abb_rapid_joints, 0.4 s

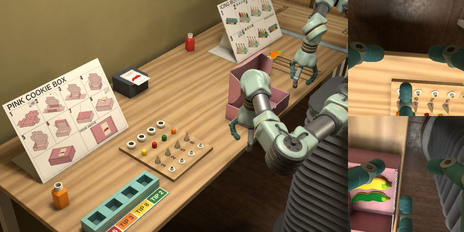R joints 111 26 -100 135 -110 93 102, 340 -77 132, 9 0 -100, -92 39 -8, 59, tips 0 -38 147, 32 19 147, -33 19 146. L joints 92 91 -77 135 -123 126 127, 279 410 140, 0 0 -100, -58 81 0, 59, tips 0 38 139, 32 -19 139, -32 -19 139. Torso joints 307. Base. Camera -294 1496 1123, 52 -62 -59, -77 -64 1
T_ROB_R: MoveAbsJ [110.7,25.6,-100.4,134.8,-110.3,92.9,102.4], vmax, fine, tool0;
T_ROB_R: g_MoveTo 59.1;
T_ROB_R: Set_thumb [0.0,-37.6,146.7];
T_ROB_R: Set_index [32.4,18.8,146.6];
T_ROB_R: Set_middle [-32.5,18.9,146.5];
T_ROB_L: MoveAbsJ [92.2,90.7,-76.5,135.2,-123.2,125.9,127.0], vmax, fine, tool0;
T_ROB_L: g_MoveTo 59.1;
T_ROB_L: Set_thumb [0.0,38.0,139.3];
T_ROB_L: Set_index [32.1,-18.9,139.1];
T_ROB_L: Set_middle [-32.3,-18.9,139.2];
Set_torso [307.1];
Set_base [0.0,0.0,0.0];

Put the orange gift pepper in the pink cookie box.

T_ROB_R: MoveAbsJ [113.0,39.6,-106.1,124.7,-108.5,95.4,86.7], vmax, fine, tool0;
T_ROB_R: g_MoveTo 60.9;
T_ROB_R: Set_thumb [0.0,-38.8,146.7];
T_ROB_R: Set_index [33.0,19.5,146.6];
T_ROB_R: Set_middle [-32.7,19.1,146.5];
T_ROB_L: MoveAbsJ [92.2,90.8,-76.6,135.1,-123.2,125.9,126.9], vmax, fine, tool0;
T_ROB_L: g_MoveTo 59.3;
T_ROB_L: Set_thumb [0.0,37.4,138.8];
T_ROB_L: Set_index [32.1,-18.5,139.0];
T_ROB_L: Set_middle [-32.7,-18.5,138.7];
Set_base [0.0,0.1,0.0];
